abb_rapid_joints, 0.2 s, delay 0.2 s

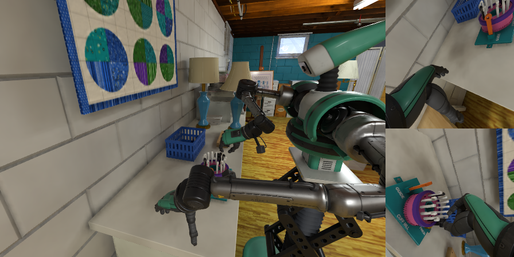R joints 102 0 -103 112 54 -107 86, 369 58 177, 23 -49 -84, 96 24 12, 9, tips 15 30 124, 15 63 125, 7 44 67, -10 42 60, -22 40 54. L joints 29 90 -35 92 116 -54 -48, 445 456 136, 0 1 -100, -77 63 1, 96, tips 15 17 120, 21 -111 122, 4 -112 123, -12 -112 118, -28 -109 99. Torso joints 356. Base. Camera 303 800 548, 28 -90 -34, -96 -29 -1
T_ROB_R: MoveAbsJ [102.3,0.0,-103.4,112.0,53.6,-107.4,86.3], vmax, fine, tool0;
T_ROB_R: g_MoveTo 9.0;
T_ROB_R: Set_thumb [14.6,29.7,124.5];
T_ROB_R: Set_index [15.1,63.4,125.4];
T_ROB_R: Set_middle [6.9,44.1,67.0];
T_ROB_R: Set_ring [-10.3,41.6,59.7];
T_ROB_R: Set_little [-22.1,39.9,53.8];
T_ROB_L: MoveAbsJ [29.3,90.2,-35.3,92.2,116.0,-54.2,-47.7], vmax, fine, tool0;
T_ROB_L: g_MoveTo 96.0;
T_ROB_L: Set_thumb [14.6,17.1,120.4];
T_ROB_L: Set_index [20.8,-110.9,121.9];
T_ROB_L: Set_middle [3.6,-111.5,123.0];
T_ROB_L: Set_ring [-12.5,-112.0,118.5];
T_ROB_L: Set_little [-28.4,-109.0,98.7];
Set_torso [356.1];
Set_base [0.0,0.0,0.0];

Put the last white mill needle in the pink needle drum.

T_ROB_R: MoveAbsJ [102.6,0.1,-103.0,112.1,53.9,-107.7,85.9], vmax, fine, tool0;
T_ROB_R: g_MoveTo 8.6;
T_ROB_R: Set_thumb [15.5,30.6,124.5];
T_ROB_R: Set_index [14.6,64.2,125.3];
T_ROB_R: Set_middle [6.6,43.9,71.4];
T_ROB_R: Set_ring [-10.3,41.1,64.9];
T_ROB_R: Set_little [-20.7,39.0,58.4];
T_ROB_L: Set_thumb [14.7,17.4,120.4];
T_ROB_L: Set_middle [4.1,-111.4,122.8];
T_ROB_L: Set_ring [-12.5,-111.8,118.5];
T_ROB_L: Set_little [-28.3,-108.9,98.8];
Set_base [-0.1,0.0,0.0];
